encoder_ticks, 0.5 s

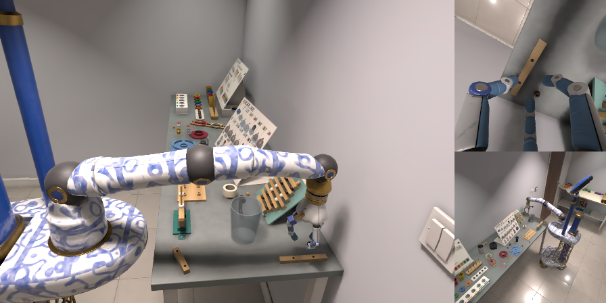R joints 14 72 38 35 -36 80 -81, 707 -38 72, -1 0 -100, 3 100 0, 46, tips 0 -31 147, 27 15 146, -27 15 147. Torso joints 573. Base. Camera 340 -676 701, 15 88 -45, 99 -14 5
2208,2863,2481,2451,1636,2960,1123,46,0,-31,147,27,15,146,-27,15,147,573,0,0,2048

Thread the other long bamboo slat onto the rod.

2197,2889,2475,2415,1630,2960,1108,46,0,-31,147,27,15,146,-27,16,146,573,0,0,2048
